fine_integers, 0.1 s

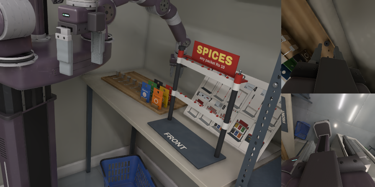R 298 -185 419, 1 1 -100, 0 -100 -1, 94. L 232 711 128, -13 27 -95, 90 44 0, 41. Base. Camera 652 -611 601, -39 82 -41, 88 47 10
29808,-18524,41852,-31356,9,-85,9400,23241,71096,12825,-15231,-24329,-2373,4104,0,0,0

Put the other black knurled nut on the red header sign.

29816,-18508,41852,-31348,10,-83,9400,23155,71125,12312,-15235,-24329,-2370,4104,4,0,-1
